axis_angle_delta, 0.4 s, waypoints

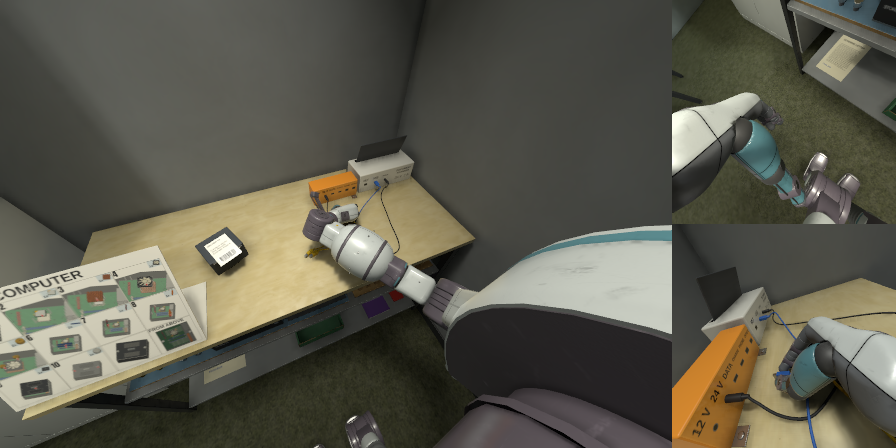R 711 -406 818, 70 -29 -65, -38 -92 0, 0, tips 22 43 152, 25 70 154, 9 54 83. L 138 238 651, -18 -44 -88, -40 -79 47, 119, tips 21 14 152, 30 -130 154, 6 -130 154. Base. Head -31 49. Camera 149 -40 1496, 56 -33 -76, -51 -86 0

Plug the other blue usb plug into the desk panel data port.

right position: -1.4 0.7 0.0; thumb: 0.0 0.2 0.0; index: 0.0 -0.1 0.0; middle: 0.0 0.0 0.1
left position: 0.0 0.0 0.0; thumb: 0.0 0.0 0.0; index: 0.0 0.0 0.0; middle: 0.0 0.0 0.0
